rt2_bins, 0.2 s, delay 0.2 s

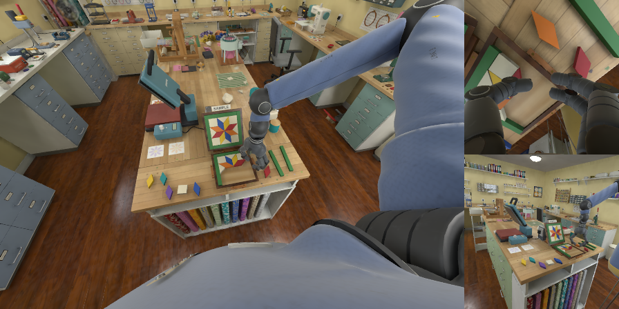R 554 -218 46, 1 1 -100, -79 -62 -1, 29, tips 0 -27 159, 15 25 161, -15 25 160. Base. Head -12 52. Camera 130 -21 719, 59 -13 -80, -22 -98 0

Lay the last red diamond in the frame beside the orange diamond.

0 116 110 127 128 128 151 206 128 128 128 128 128 128 128 128 128 128 128 128 128 128
